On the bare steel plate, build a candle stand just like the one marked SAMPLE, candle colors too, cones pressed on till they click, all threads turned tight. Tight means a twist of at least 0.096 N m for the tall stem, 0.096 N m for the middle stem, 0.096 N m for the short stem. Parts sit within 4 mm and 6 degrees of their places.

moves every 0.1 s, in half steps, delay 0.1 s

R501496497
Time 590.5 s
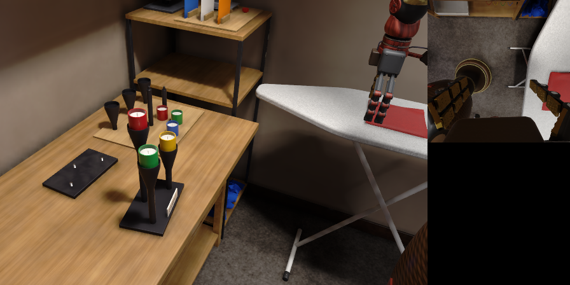C535 R616616463500600500534500594132e637480384

E494510
E482535
E466564
E456584
E456581
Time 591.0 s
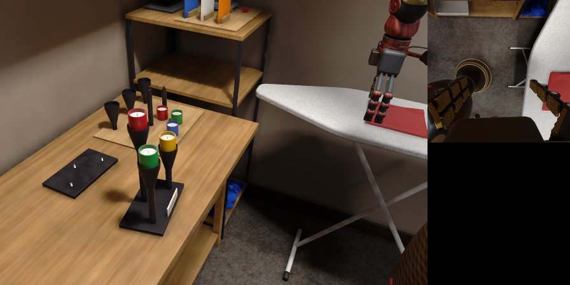C535 R616616463500600500534500594132e637480384

E469557
hold
hold
hold
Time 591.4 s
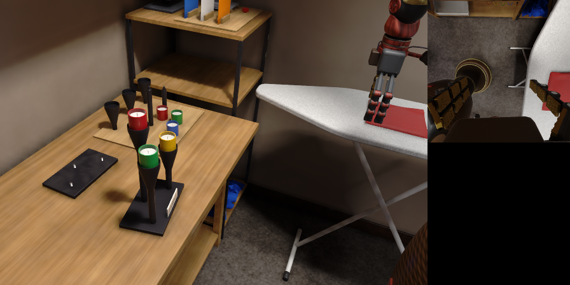C535 R616616463500600500534500594132e637480384

hold
hold
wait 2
B503499500
B508496500
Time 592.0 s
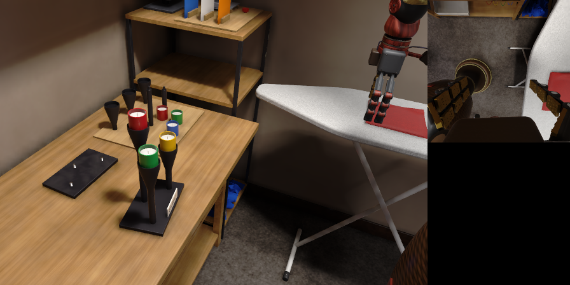C535 R616616463500600500534500594132e636480385

B515493500
B521490500
B526488500
B531486500
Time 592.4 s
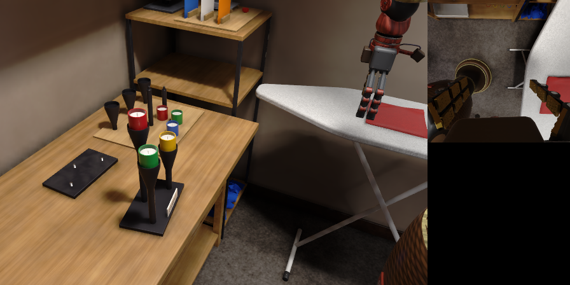C535 R611616468500600500534500594132e632480389

B536483500
B541481500
B545480500
B547479500
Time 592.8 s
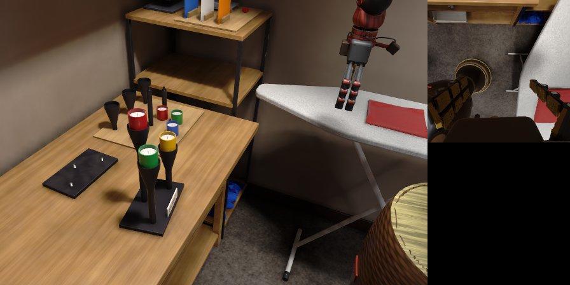C535 R600616479500600500534500594132e622480399

B549478501
B550477501
B550477500
B549477500
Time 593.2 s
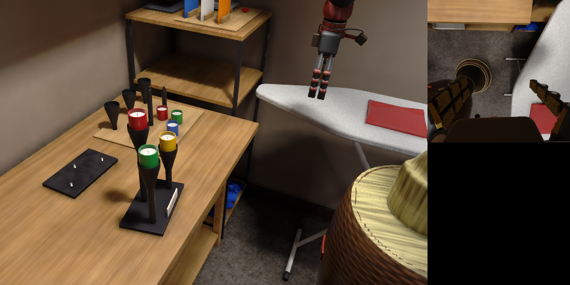C535 R582616496500600500533500594132e603480418

B548478500
B546479500
B543480500
B539482500
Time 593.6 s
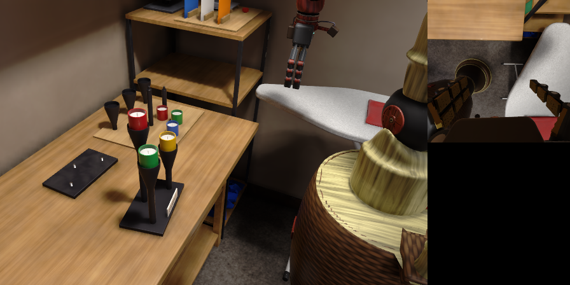C535 R569616509500600499533500594132e592480429

B535484500
B530487500
B524489500
B518492500
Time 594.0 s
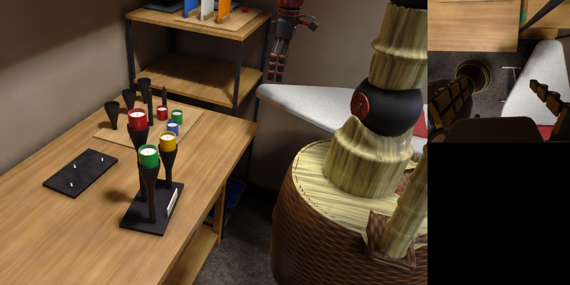C535 R559616519501600499533500594132e580480439

B512494500
hold
hold
hold
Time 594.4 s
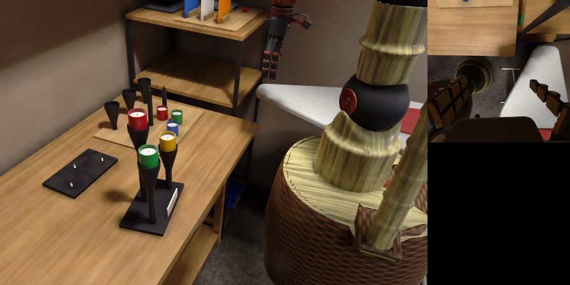C535 R556616522501600499533500594132e576480443

hold
hold
R493488498500498500500
R485478495500494500460
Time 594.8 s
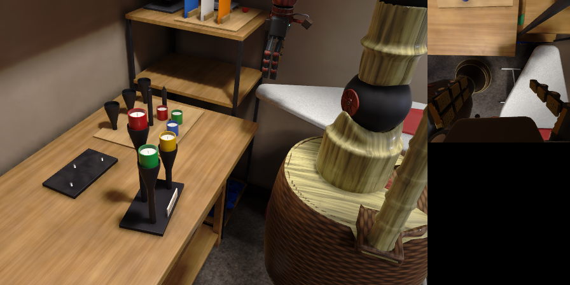C535 R555615522501600499533500594132e576480444

R458476490500482500460
R427486483500468500460
R395502478500456500500
R375516474499450501460
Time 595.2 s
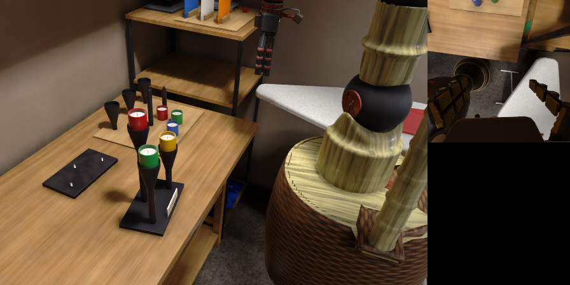C535 R545613520501600500518500598128e574479442

R367526474500446503460
R367530474500446503460
R369532474500448503460
R369536474500450503460
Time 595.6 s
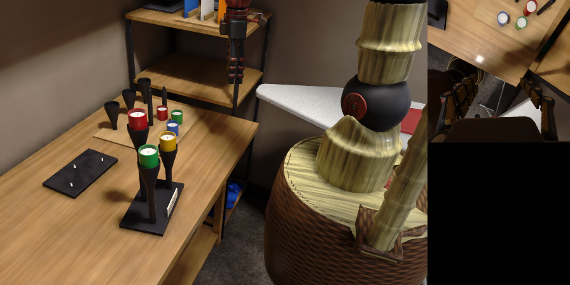C535 R518618516502600500482501598094e563483446

R369538474500452503460
R369542474500452503460
R369544474500454503465
R369546474500454503500
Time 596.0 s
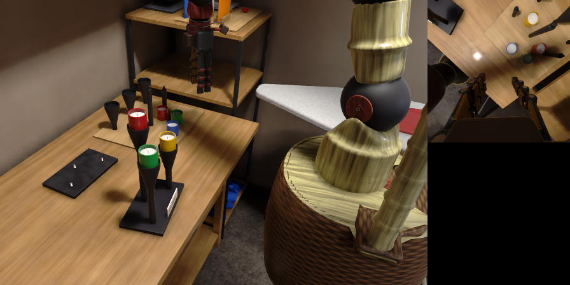C535 R492627512502600500450501587057e548490451

R371546475498456504500
R374548475498458504500
R375552477501460504500
R378554477501462504500
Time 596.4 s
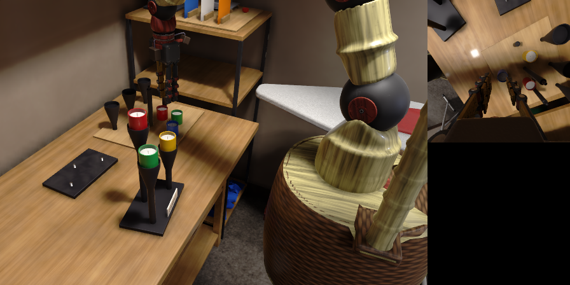C535 R466637508502600499427502568036e531501455

R392552478501466504500
R414550481500472503500
R440540488500482503500
R461532493500488503500
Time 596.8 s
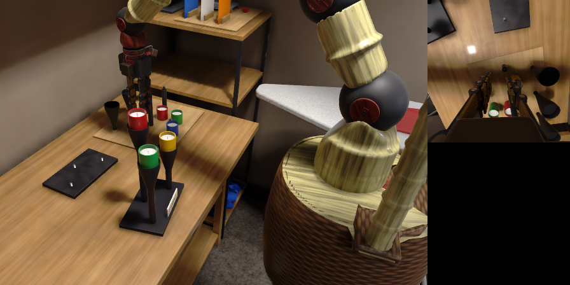C535 R445648504502600499414502550036e516514456

R480522496501494504500
R494516497
R499506499
hold
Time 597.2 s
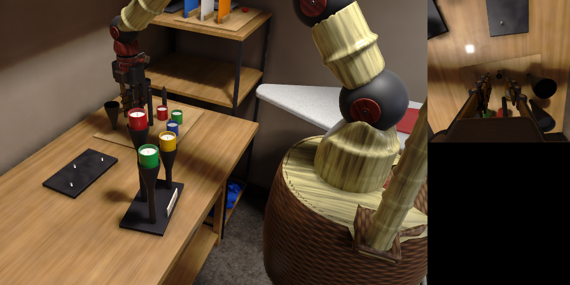C535 R441653504501600500412501547036e511520457

hold
hold
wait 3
R504492499
hold
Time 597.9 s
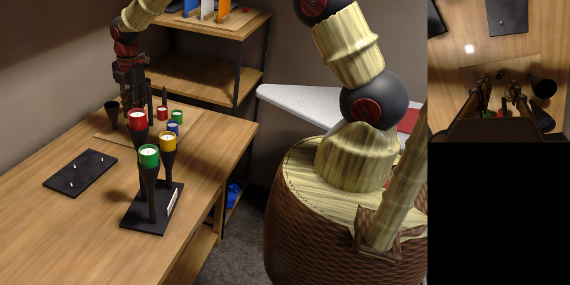C535 R441653504500600500412500547036e511520457

hold
hold
hold
R501514501
R501534504
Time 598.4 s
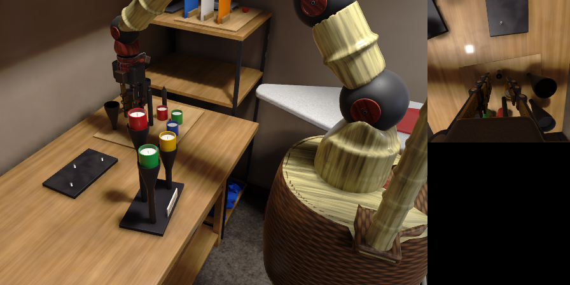C535 R441653504500600500412500547036e512520457

R503550503
R501550501
R504548499
R503544497500500500472
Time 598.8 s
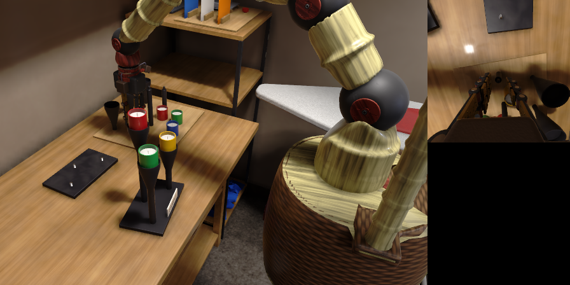C535 R441663505501600499412501547036e509525459

R503534497
R501524499
R501512499
hold
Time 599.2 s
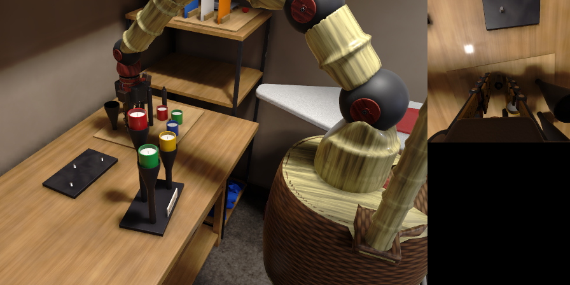C535 R441670505501600499412501547032e507530460

hold
hold
hold
hold
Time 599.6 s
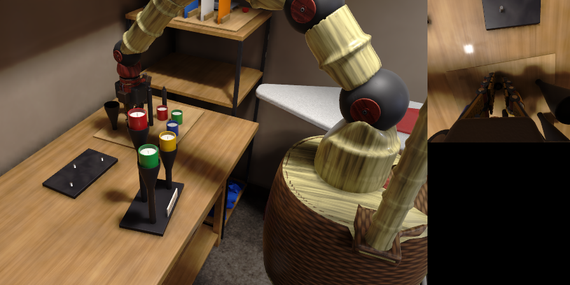C535 R441670505501600499412501547016e507531460

hold
R501484499
R502470496501498501500
R499444493501492501500
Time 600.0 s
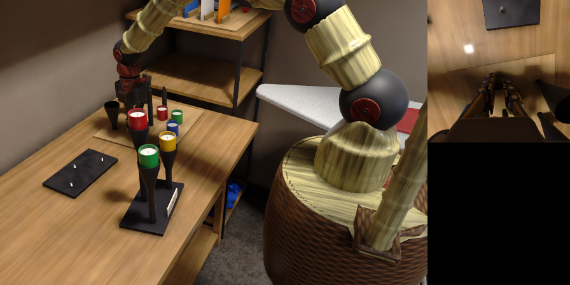C535 R441669505501600499412501547015e507530460

R492426483500480500500
R477422461499454499500
R464434438499426499500
R455454425500408500500
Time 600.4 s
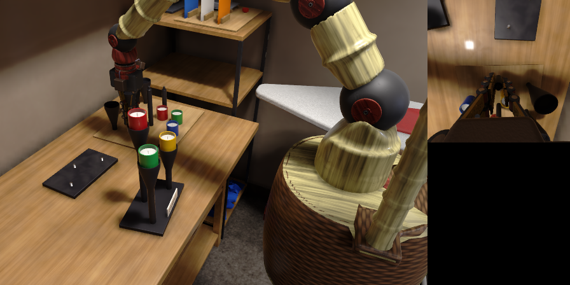C535 R439656500500600499404501527015e509523456

R451466420500402500500
R452482419500400500500
R453490420499402501500
R462502429499414501500
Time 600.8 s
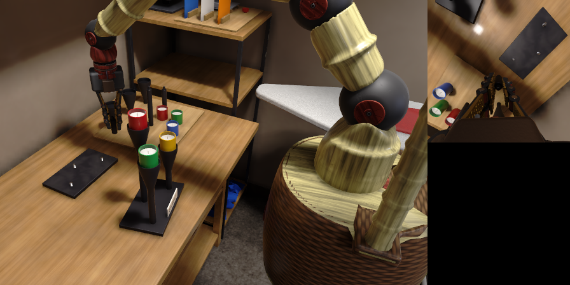C535 R428651484501600500408501460015e506520447

R468510442499428501500
R478520458499448501500
R485524473499464501500
R493522487499482501500
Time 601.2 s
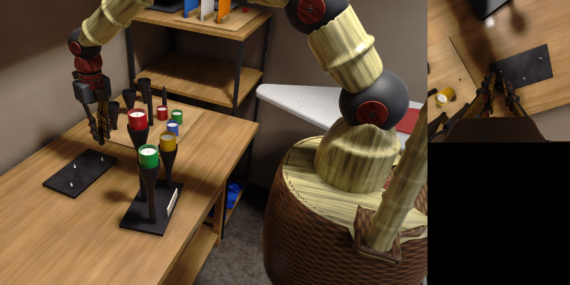C535 R422654474501600500435501424015e501522441

R499514496
R503504500
hold
hold
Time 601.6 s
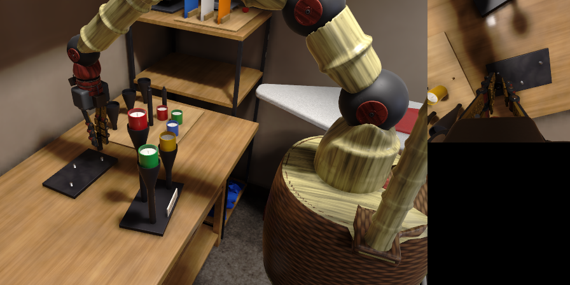C535 R421657472501600499439500420015e500525441

R503496500500498500500
hold
hold
hold
R503496500
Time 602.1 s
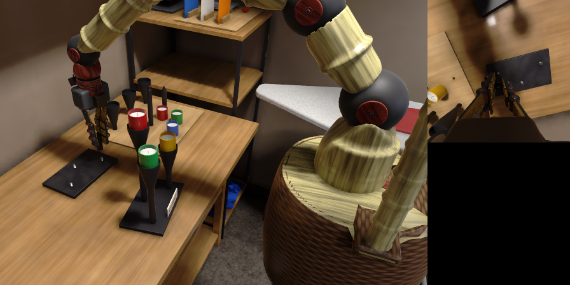C535 R421657472501600500440500420015e500525441

hold
hold
R504496502
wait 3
R501506501
R500514503
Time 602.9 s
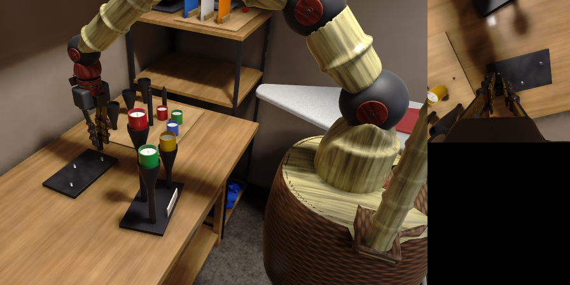C535 R421657473501600499440500420015e500524441

R500522503
R500520503
R503522500
R503520500
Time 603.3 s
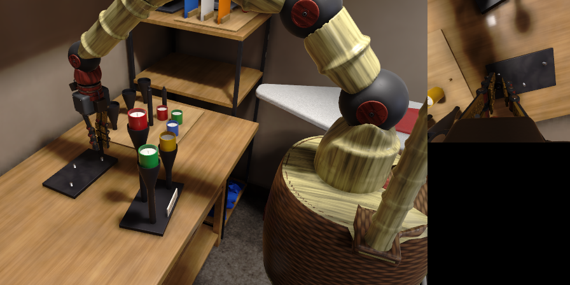C535 R421662473501600499440500420015e498528442

R503520500
R503518500
R503514500
R503508500
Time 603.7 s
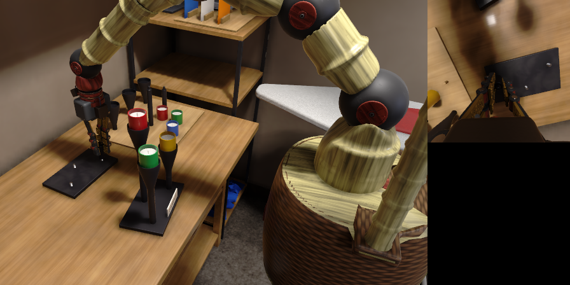C535 R421667473501600499440500420015e497530442

hold
hold
R503500500501546501500
R503500500501592501500
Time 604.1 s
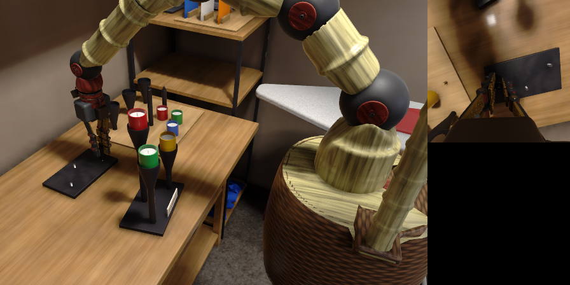C535 R421667473501600500439500421015e497531442

R503500500500616500500
R503500500500618500500
R503500500500620500500
R503500500500620500500
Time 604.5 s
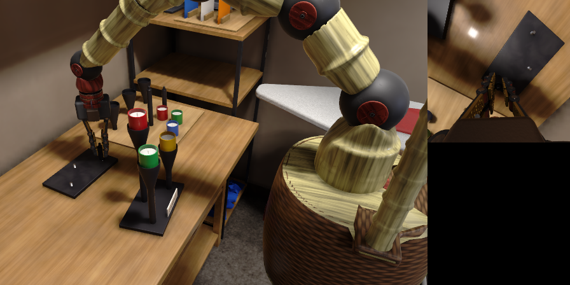C535 R421667473500600500401500486015e497531442

R503500500500620500500
R503500500500618500500
R503500500500618500500
R503500500500620500500
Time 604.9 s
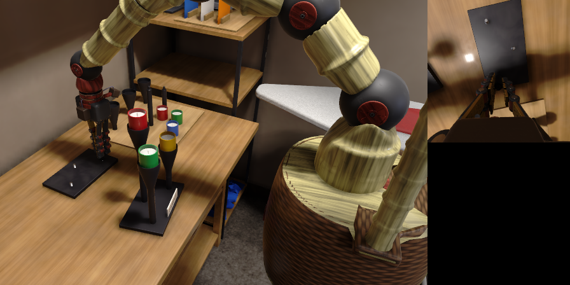C535 R421667473500600500422500563015e497531442

R503500500500620500500
R503500500500620500500
R501500499500620500500
R501500499499620501500
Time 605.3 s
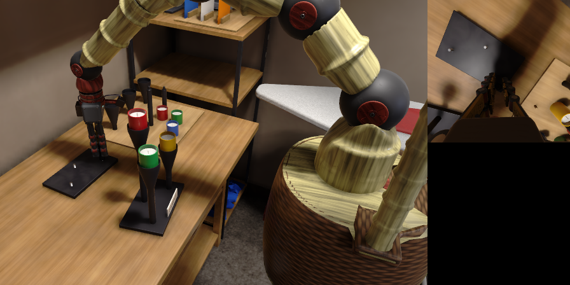C535 R421667473500600500503500600015e497531442

R501500499499618501500
R501500499500618500500
R501500499500620500500
R501500499499620501500
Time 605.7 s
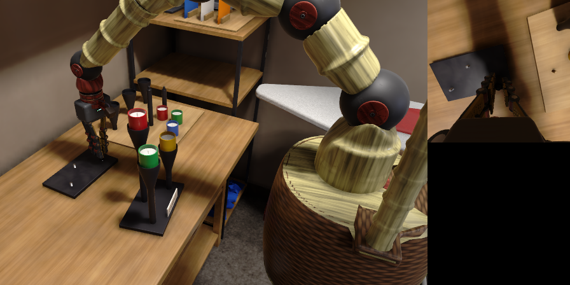C535 R421667473501600500567499574015e497531442

R501500499499620501500
R501500499500620500500
R501500499500618500500
R500500500499618501500
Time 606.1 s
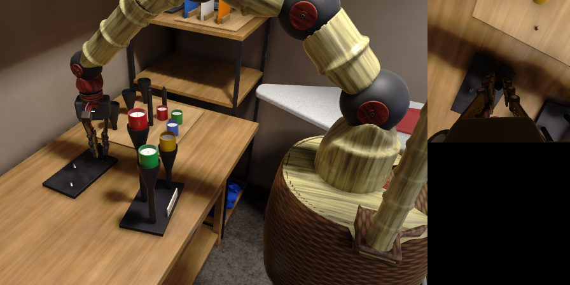C535 R421668473501600500600499501015e497531442

R500500500500620500500
R500500500500620500500
R500500500500620500500
R500498500500620500500
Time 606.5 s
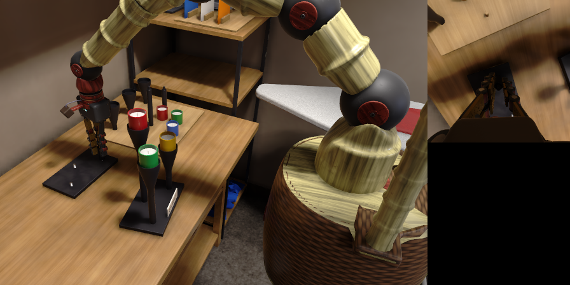C535 R421668473501600500570500428015e497531442

R500498500500620500500
R501500501500612500513
R501500501500580500500
R503500500500542500500
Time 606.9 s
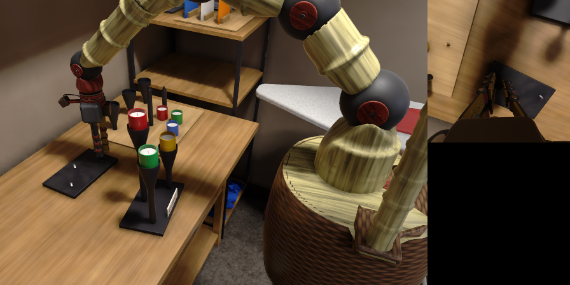C535 R421668473500600500499500400015e497531442

hold
R503500500500504500500
hold
R503494500
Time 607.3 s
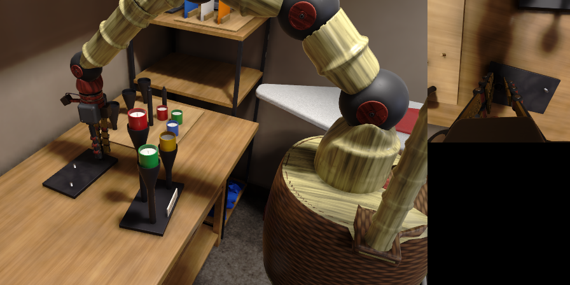C535 R421668473501600500488500401028e497532442

hold
hold
hold
R503498500500454500500
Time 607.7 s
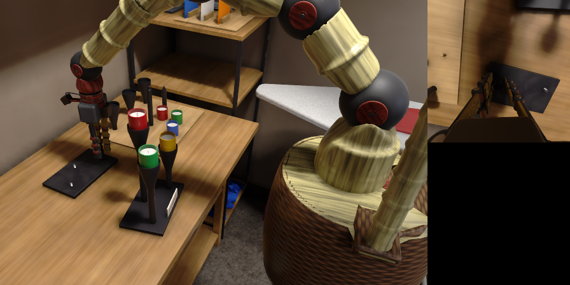C535 R421668473501600500488500401028e497531442

R503496500499408501500
R503496500499382501500
R503496500500380500500
R503498500500380500500
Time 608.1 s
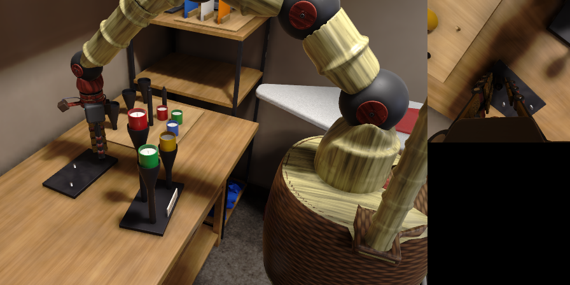C535 R421668473500600500546499411028e497531442

R503498500500380500500
R501496501499380501500
R501496501499380501500
R501496501499380501500
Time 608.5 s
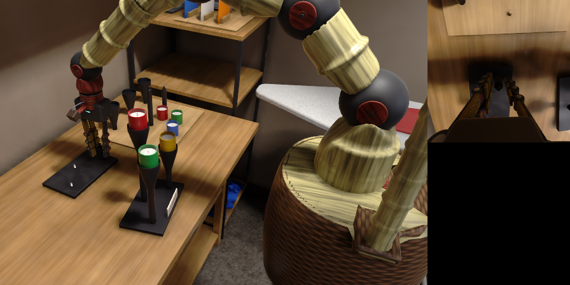C535 R421668473501600499597499475028e497531442

R503496500501380501500
R503496500501378501500
R503496500500378500500
R503496500500380500500
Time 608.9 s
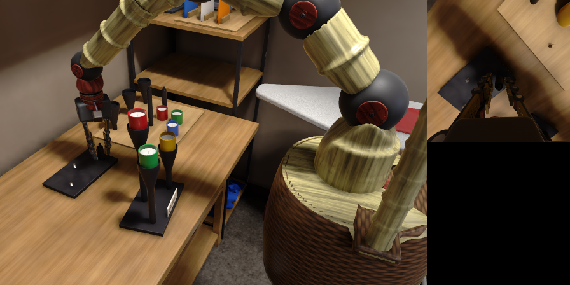C535 R421668473500600500583500555028e497531442

R501496501500380500500
R503496500500380500500
R503498500500380500500
R503498500499380501500
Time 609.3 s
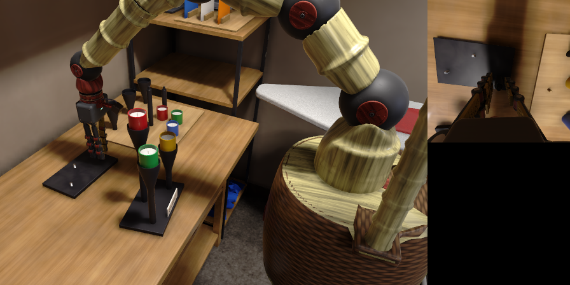C535 R421668473501600500516500599028e497531442

R503496500499380501500
R501496501499380501500
R501496501501380501500
R503496500501380501500
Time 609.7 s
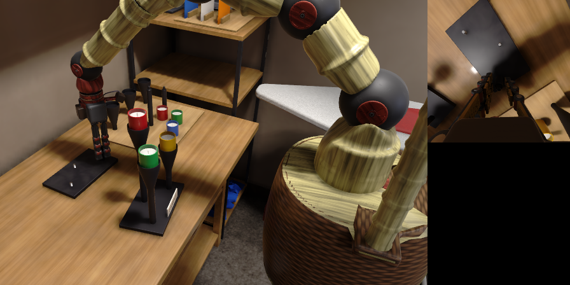C535 R421668473501600499430501571028e497532442

R503496500501380501500
R503496500500380500500
R503496500500380500500
R501496499499380501500
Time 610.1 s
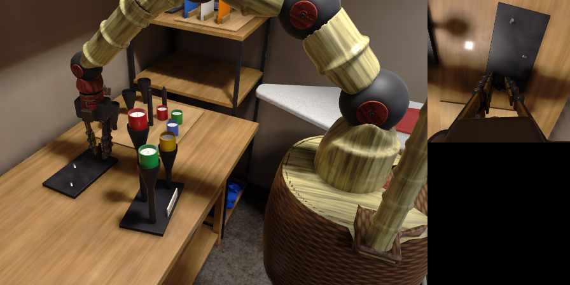C535 R421668473501600500400501496028e497532442

R501496499499386501479
R503496500500420500500
R503496500500458500500
R501498501500486500500
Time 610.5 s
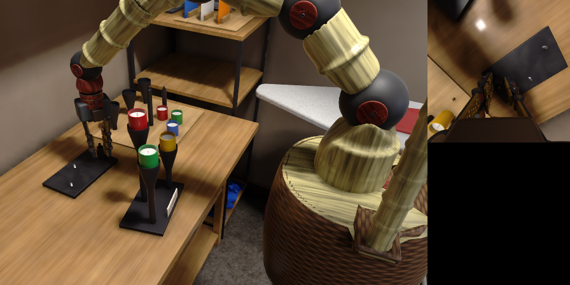C535 R421668473501600500417501444026e497532442

hold
hold
hold
hold
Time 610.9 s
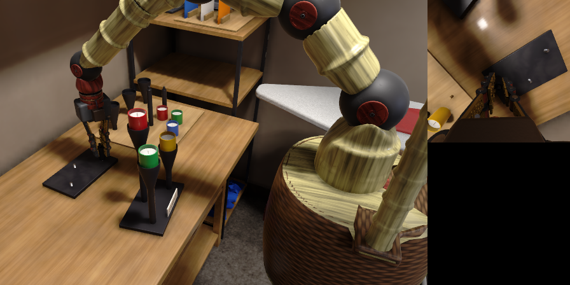C535 R421668473501600500419500441016e497532442

R501496501500546500500
R501496501500592500500
R503496500500618500500
R503496500500620500500
